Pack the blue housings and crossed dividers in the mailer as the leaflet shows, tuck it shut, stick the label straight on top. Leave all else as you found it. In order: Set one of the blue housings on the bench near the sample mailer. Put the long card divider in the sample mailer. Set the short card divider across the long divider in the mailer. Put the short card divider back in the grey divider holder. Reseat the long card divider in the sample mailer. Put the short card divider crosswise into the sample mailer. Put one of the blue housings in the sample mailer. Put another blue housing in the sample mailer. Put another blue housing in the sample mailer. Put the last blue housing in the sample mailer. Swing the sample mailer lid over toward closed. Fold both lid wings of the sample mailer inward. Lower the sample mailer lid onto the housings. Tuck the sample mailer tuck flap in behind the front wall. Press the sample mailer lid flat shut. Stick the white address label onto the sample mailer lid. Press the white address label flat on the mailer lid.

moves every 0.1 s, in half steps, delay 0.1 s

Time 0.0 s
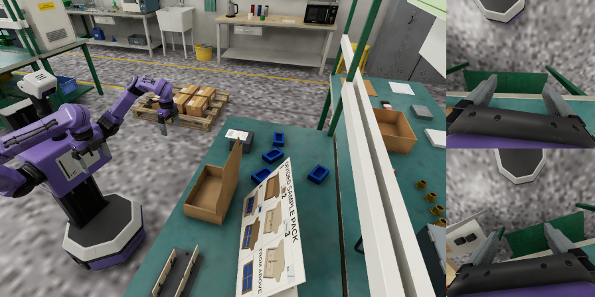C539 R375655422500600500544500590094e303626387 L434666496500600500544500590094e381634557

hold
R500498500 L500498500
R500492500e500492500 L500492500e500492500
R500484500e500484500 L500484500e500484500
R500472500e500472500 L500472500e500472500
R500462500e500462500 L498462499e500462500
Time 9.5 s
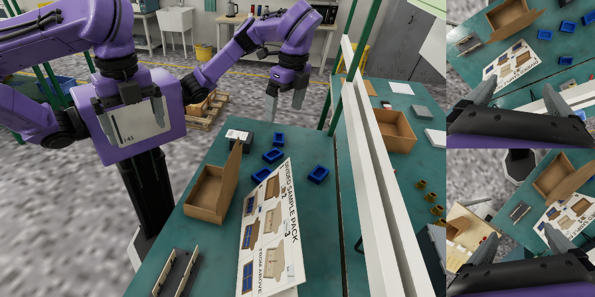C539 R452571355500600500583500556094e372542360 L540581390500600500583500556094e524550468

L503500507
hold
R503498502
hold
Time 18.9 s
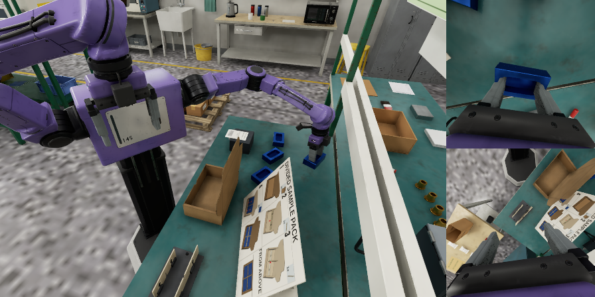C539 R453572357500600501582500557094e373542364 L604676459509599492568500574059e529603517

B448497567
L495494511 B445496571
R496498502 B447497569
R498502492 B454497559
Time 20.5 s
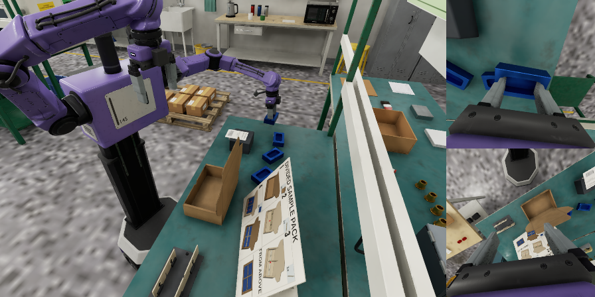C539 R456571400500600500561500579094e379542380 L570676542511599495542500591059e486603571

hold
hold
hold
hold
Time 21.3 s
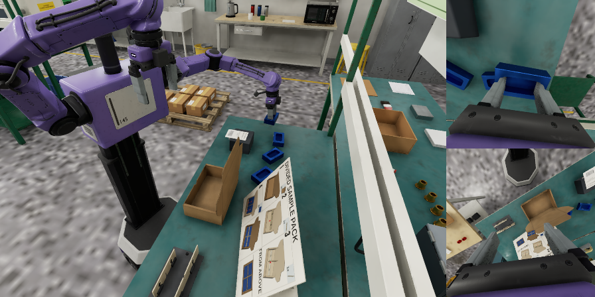C539 R456571400500600500561500579094e379542380 L570676542511599495542500591059e486603571

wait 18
R499500497
R502502494498502499500
R509506487496506495500
R516510479493510493500
R524516468491516489500
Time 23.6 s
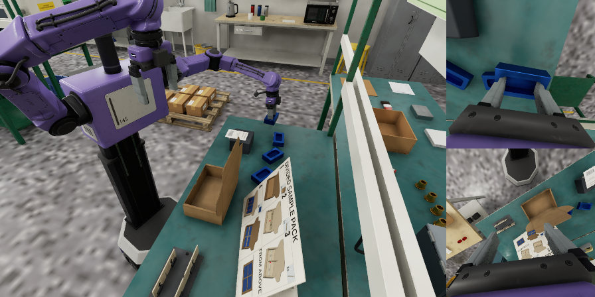C539 R457571399501600499562500578094e379542380 L570676542511599495542500591059e486603571

R532520459487520484500
R541524448486524478500
R551526441484528473500
R560528434483532467500
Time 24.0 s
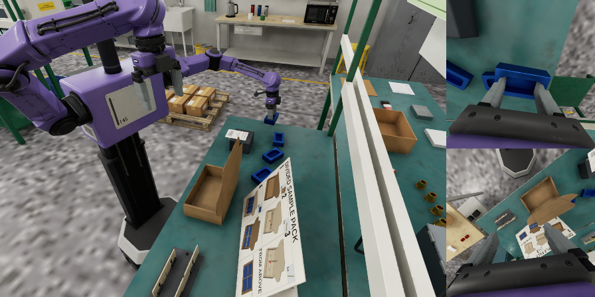C539 R462574393508599492570500571094e379544378 L570676542511599495542500591059e486603571

R568530427482536462500e505528467
R574528424483540457500e507532464
R581526422485540450500e507536461
R588524422489540445500
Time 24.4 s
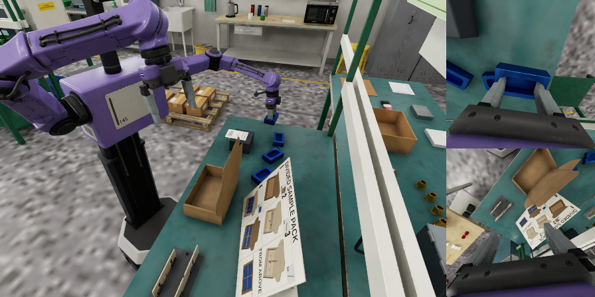C539 R472579383524595480581491558094e380548373 L570676542511599495542500591059e486603571

R593520425494540436500
R597516430498538431500
R599510438505536424500
R598504450511530421500
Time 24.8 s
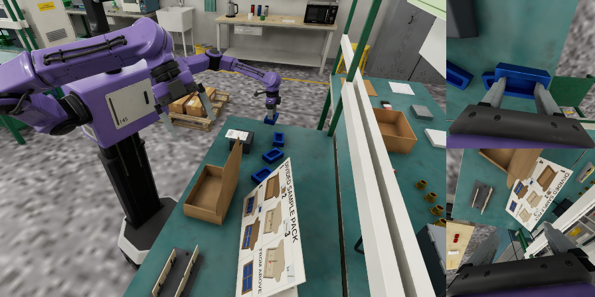C539 R486582372547583470585467541094e381554367 L570676542511599495542500591059e486603571

R596498463519526417500e494552458
R591492479526516414500e493554460
R587484495534508412500e490556460
R580476513540494411500e490562460
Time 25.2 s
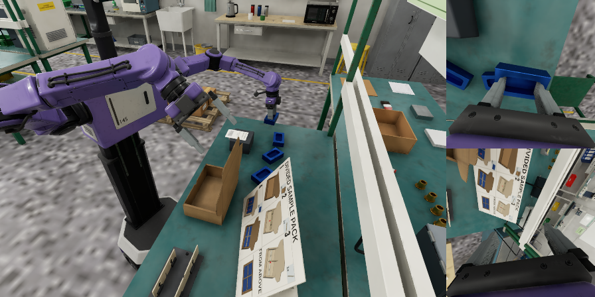C539 R501582366573561468568431525094e380562361 L570676542511599495542500591059e486603571

R573468531541480412500e489564462
R560458547534462417500e487562465
R545452559516448425500e489560469
R530450570495436435500e495554475
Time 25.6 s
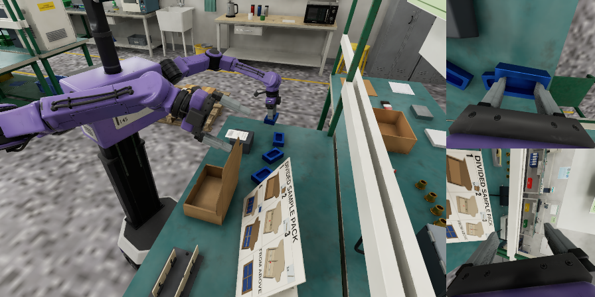C539 R512577370595528485530405513094e379571356 L570676542511599495542500591059e486604571

R515456575468428443500e501546481
R504472577441424451500
R492496574418424457500
R482526567399428464500e513526494
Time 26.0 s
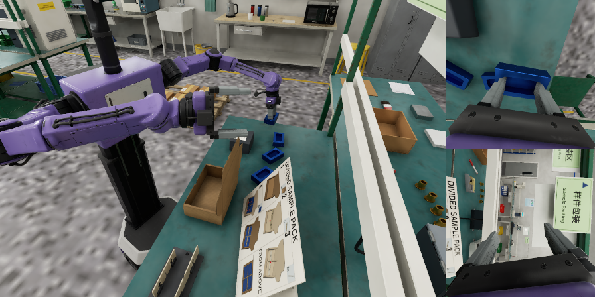C539 R516571381598499518494405532094e380577354 L570676542511599495542500591059e486603571

R472560556386430470500e515526496
R465592539377432479500e518522498
R458626520376432488500e519518501
R451650494377434497500e521516502
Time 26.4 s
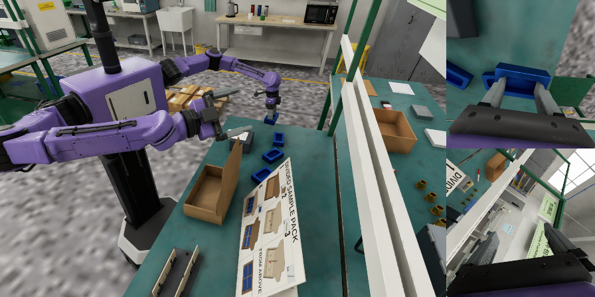C539 R512578389586505551462439570094e382580353 L570676542511599495542500591059e486603571

R443668470381436505500e518514502
R437674444384440512500e518512502
R429676419390442521500e518512502
R422666398396446527500e515510503
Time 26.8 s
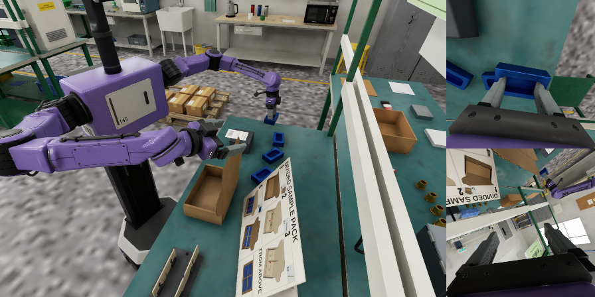C539 R504603386566542562437485577094e384583353 L570676542511599495542500591059e486604571

R418652381403450534500e517510504
R415636371411454537500e517508504
R414616366417458538500e515508503
R414596366426464540500e511508502
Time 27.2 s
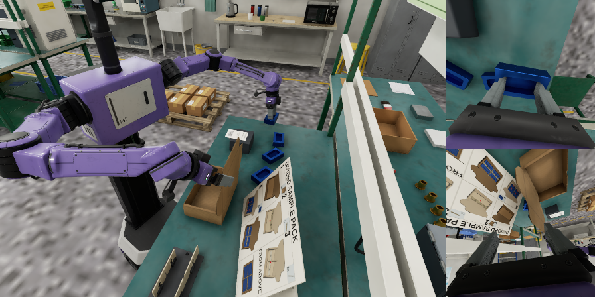C539 R493625369542578546420508559094e386584353 L570676542511599495542500591059e486603571

R414578369433468540500e511508502
R419560376440472540500e511510502
R425544388448476538500e509506504
R435530402456480533500e512502503
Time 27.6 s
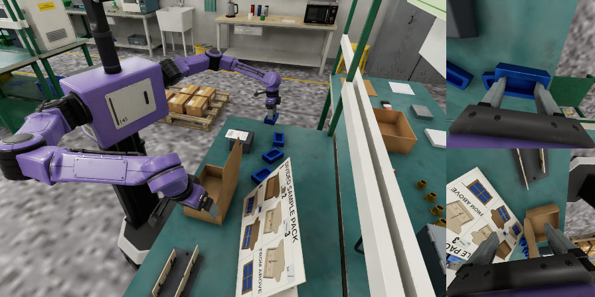C539 R480638350519596521409509541094e387586353 L570676542511599495542500591059e486604571

R446520419464484529500e509500504
R457514435473488523500e508500503
R467508452479492517500e504506501
R479504470e500506500
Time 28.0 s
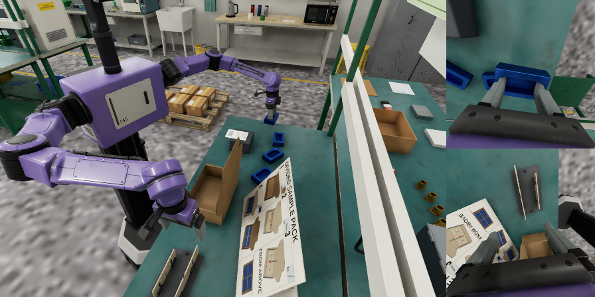C539 R472641338503600504406502533094e388586354 L570676542511599495542500591059e486603571

Re500502500
R493500493496498502500
hold
hold
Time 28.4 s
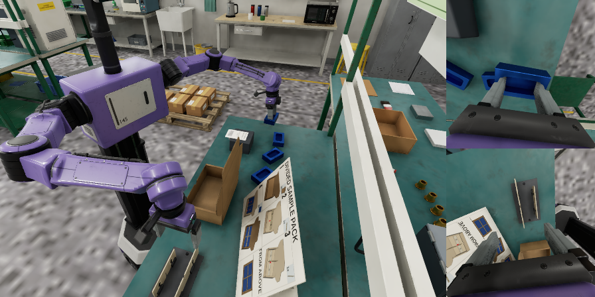C539 R470641335500600500405500531094e388586354 L570676542511599495542500591059e486603571

R498500499
hold
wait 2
R500520500500500500460
R500544500500500500460
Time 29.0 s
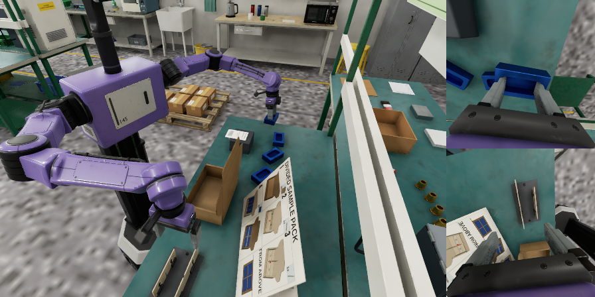C539 R470642335500600500405500531073e388586354 L570676542511599495542500591059e486603571

R498582499500500500462
R498614499
R498640499e506562494
R498652499e509572497
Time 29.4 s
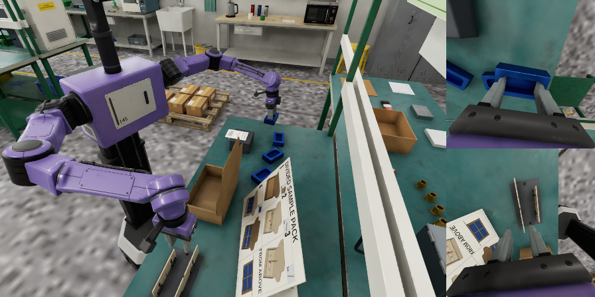C539 R470656335500600500405500531035e389592353 L570676542511599495542500591059e486603571

R497648501
R497632501
R497600501
R498568499
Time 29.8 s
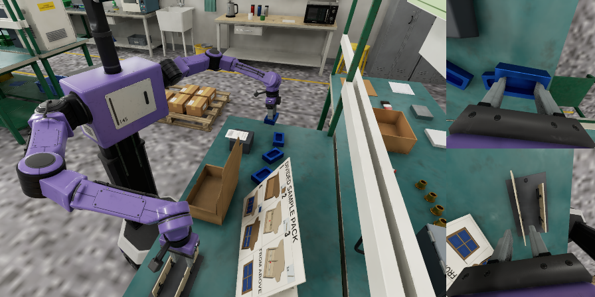C539 R470677335499600500405499531035e391602353 L570676542511599495542500591059e486603571

R500538500
hold
hold
hold
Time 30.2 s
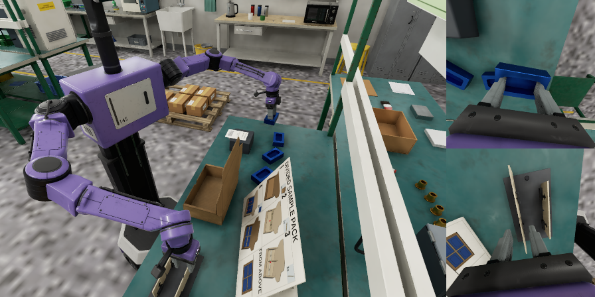C539 R470681335500600500405500531035e392604354 L570676542511599495542500591059e486603571

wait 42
R494510491
R492524483
R491540475
R491552475503500499500
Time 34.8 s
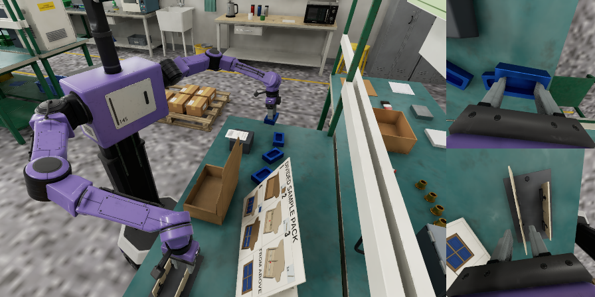C539 R470683334500600500405500531035e392605354 L570676542511599495542500591059e486603571

R493558478
R494556487
R496548495e507530507
R497536498498500499485
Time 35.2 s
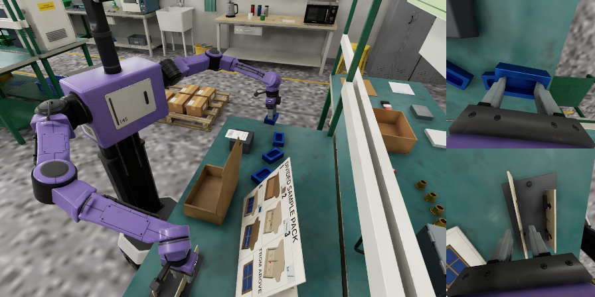C539 R469691331500600501405500531035e394609355 L570676542511599495542500591059e486603571

hold
R498510499500500500473
hold
R500502500500500500500
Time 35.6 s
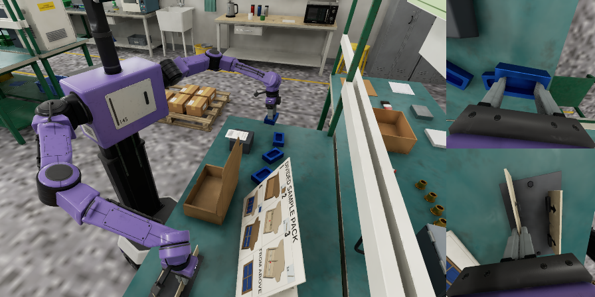C539 R469695330500600501405500531002e394611356 L570676542511599495542500591059e486604571

hold
R500498500
R500482500
R498460499
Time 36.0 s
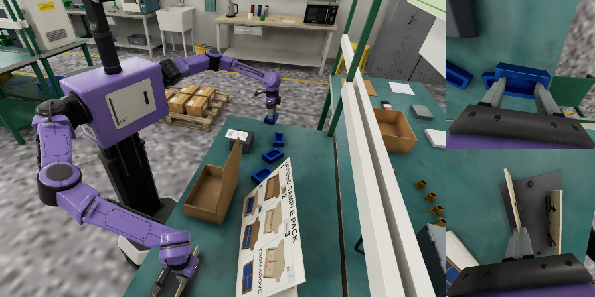C539 R469695331500600501405500531002e394611356 L570676542511599495542500591059e486604571

R498434499
R499416504
R499412523e476456486
R500416548e476458486
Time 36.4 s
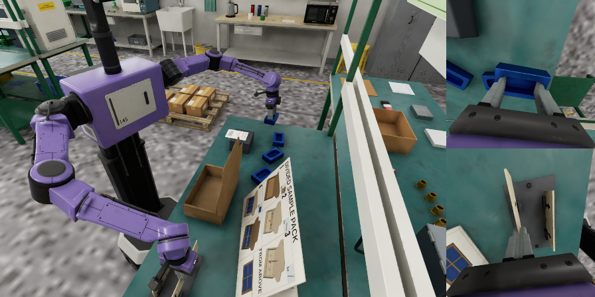C539 R469684331501600500405500531002e391605354 L570676542511599495542500591059e486604571

R500432587e473462487
R504446620
R505458648
R508466661
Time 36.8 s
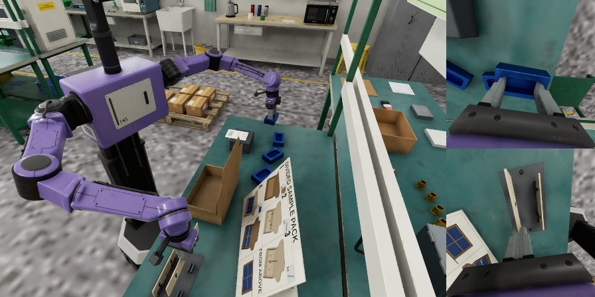C539 R470675346501600500405501531002e388599352 L570676542511599495542500591059e486603571

R511474668e522472510
R515480669e537476517
R523486669e553484525
R528492667e566486534
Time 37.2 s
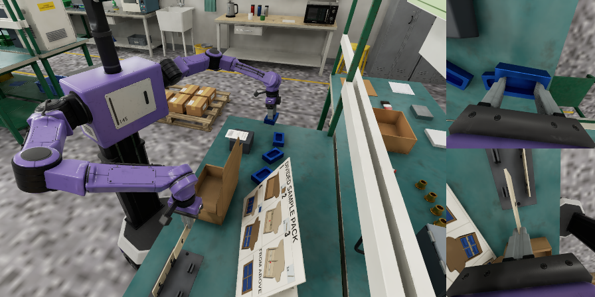C539 R472671371500600500405500531002e392595354 L570676542511599495542500591059e486603571

R536498666e577490544
R542504665e586490555
R551510661e594496567
R559514654e598508577
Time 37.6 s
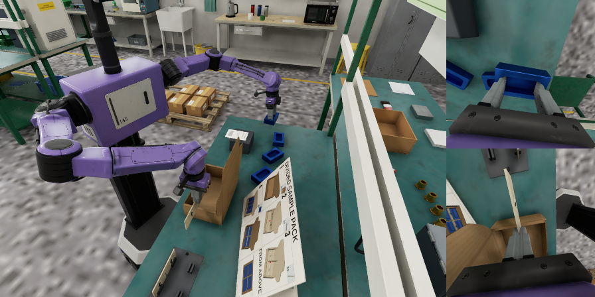C539 R478671395500600500405500531002e404593362 L570676542511599495542500591059e486603571

R561516636e589516579
R560516616
R547514584
R535510557
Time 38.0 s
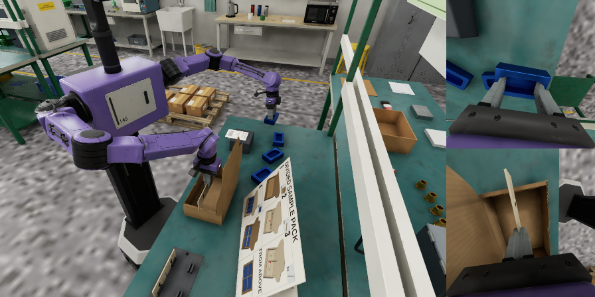C539 R487674414499600500405499531002e417595373 L570676542511599495542500591059e486603571

R519506529
L498496499
hold
R500500500
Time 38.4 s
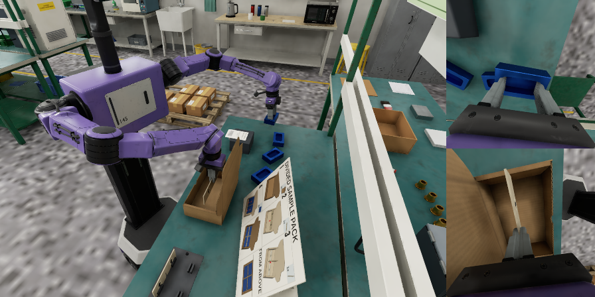C539 R489675418500600501405500531002e420596377 L570676542511599495542500591059e486603571

hold
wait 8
R498516499
R498532499
R497554501
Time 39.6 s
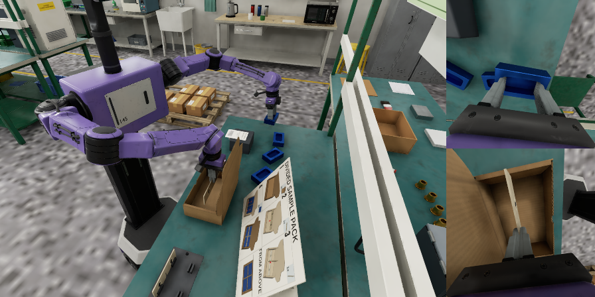C539 R489676418500600501405500531002e420597377 L570676542511599495542500591059e486603571

R498568499e506542506
R497578501e508548510 Le500504500
R498578499498500499500e508548513
R499566502e505542511
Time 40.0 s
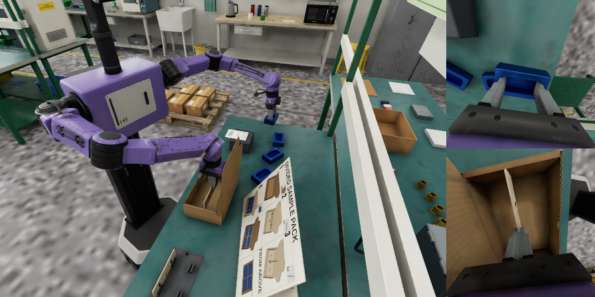C539 R489687418500600500405500531002e421603378 L570676542511599495542500591059e486604571

R498554499e507530512
R498540499e503526507
R498530499
hold
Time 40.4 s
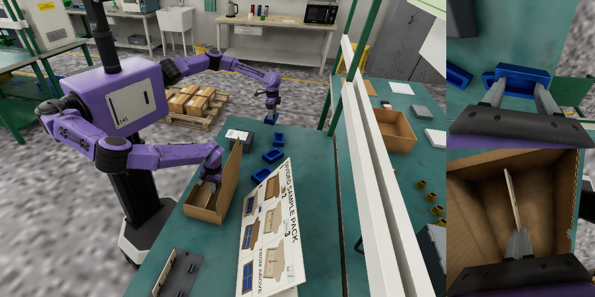C539 R489694418500600500405500531002e422607380 L570676542511599495542500591059e486603571

R499510502502500501520
hold
R497502501500500500500
hold
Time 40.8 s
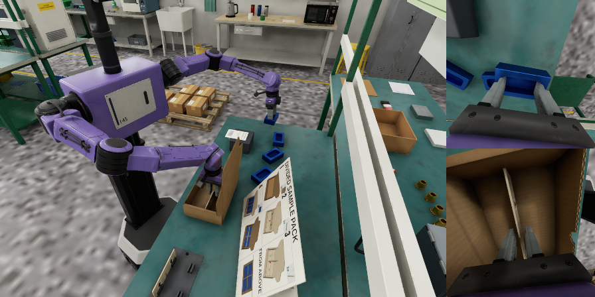C539 R489696418500600501405500531022e422608380 L570676542511599495542500591059e486603571

R498496499
R498480499
R498458499
R498432499
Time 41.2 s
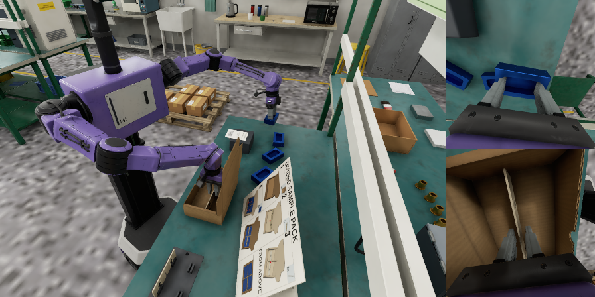C539 R489694418500600500405500531022e422607379 L570676542511599495542500591059e486603571

R496414492500500500513e490450479
R483412472e476452465
R467424442
R447446410
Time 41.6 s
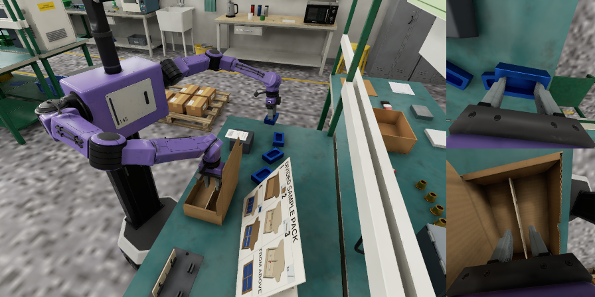C539 R488681415501600500405501531035e419599375 L570676542511599494542500591059e486603571

R432470383e420476418
R424488365e403484414
R422498357e402498420
R424502351e394498428
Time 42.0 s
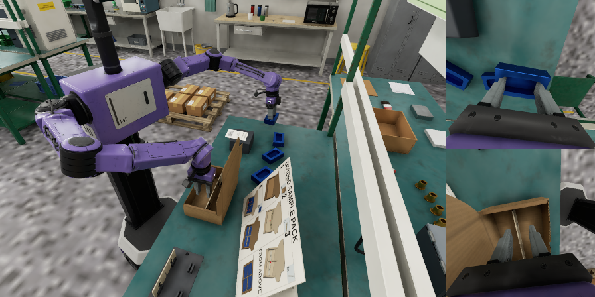C539 R478678397501600500405501531035e406596362 L570676542511599495542500591059e486604571

R426506350e399504438
R428508349e403508448
R429510350e404508456
R430512348e409510464
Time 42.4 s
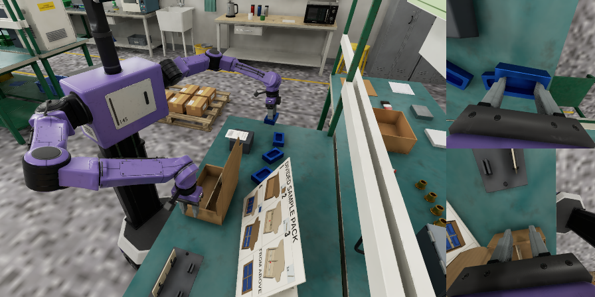C539 R467678375501600500405500531035e390597353 L570676542511599495542500591059e486603571

R433512348e416514471
R435512349e422514477
R438510351e430516482
R445510363e448516487
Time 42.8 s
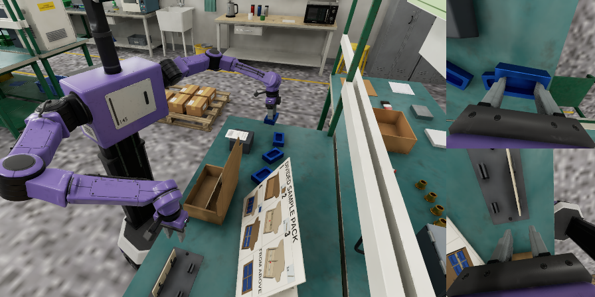C539 R458680352500600501405500531035e378599349 L570676542511599495542500591059e486603571

R455508379
R466506410
R479504438
R487502465
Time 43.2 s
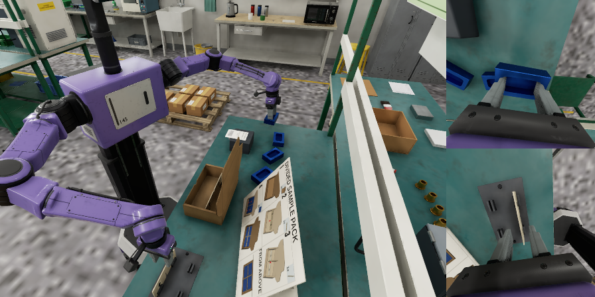C539 R452681337500600501405500531035e373600348 L570676542511599495542500591059e486603571

hold
hold
hold
hold
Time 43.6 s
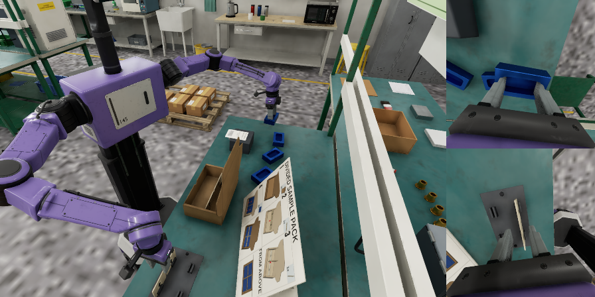C539 R451681334500600500405500531035e372600348 L570676542511599495542500591059e486603571

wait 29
R497510491
R494522479
R493538471499500502500
R491550470
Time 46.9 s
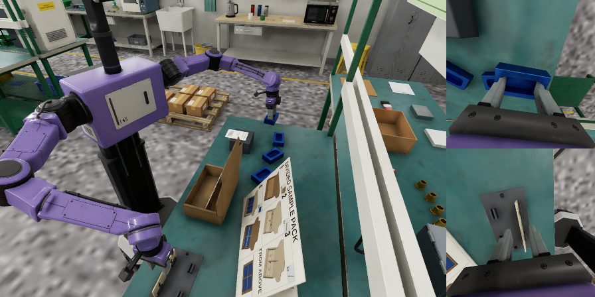C539 R451684332500600500405500531035e373601348 L570676542511599495542500591059e486603571

R494558477
R496558485
R497550493
R498536496498500499485
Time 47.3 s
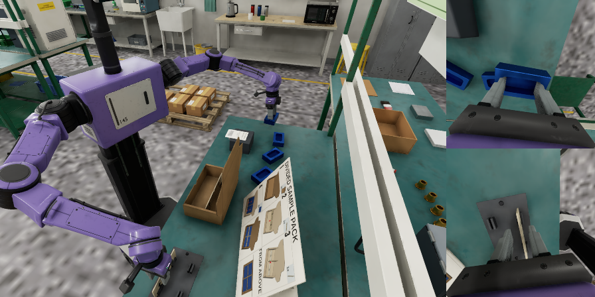C539 R450692329499600500405499531035e375605349 L570676542511599495542500591059e486603571

R498522499
R498510499501500498473
Re496512499
R500502500500500500500
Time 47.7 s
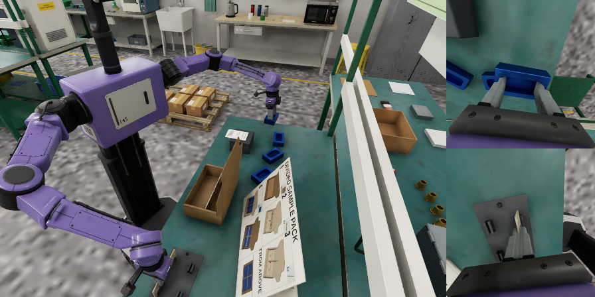C539 R450695329500600500405500531002e376606349 L570676542511599495542500591059e486604571

R500502500500500500500
R500498500
R500480500
R500458500
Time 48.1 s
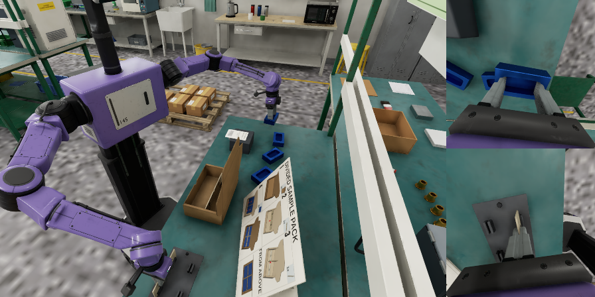C539 R450695330499600500405500531002e375607349 L570676542511599495542500591059e486604571

R500430500
R503412507500504500500
R506408528498514499500
R511414555500526500500
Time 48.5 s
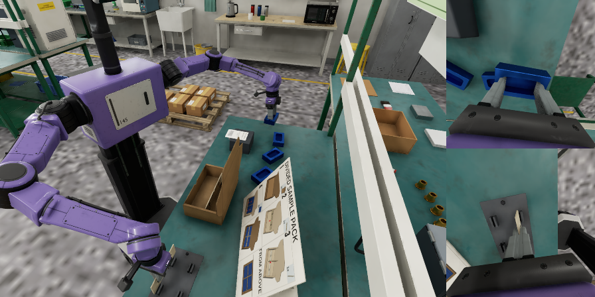C539 R451683330500600499406500533002e373601348 L570676542511599495542500591059e486604571

R521430595500544500500e497460501
R530444625502560501500e514460504
R536456651502570501500e535460509
R541464662502576501500e549460513
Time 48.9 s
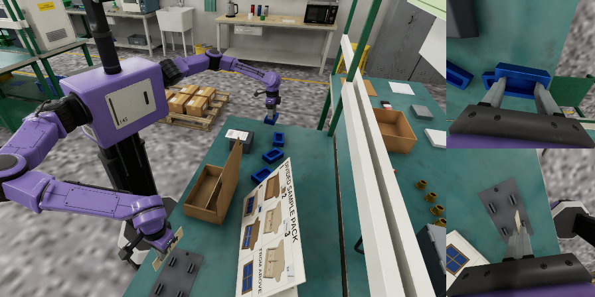C539 R455674346500600499417500556002e374595349 L570676542511599495542500591059e486603571

R545472667500574500500e564462519
R550478667500572500500e580462527
R553490667500570500500e594464536
R558498666501570498500e606470546
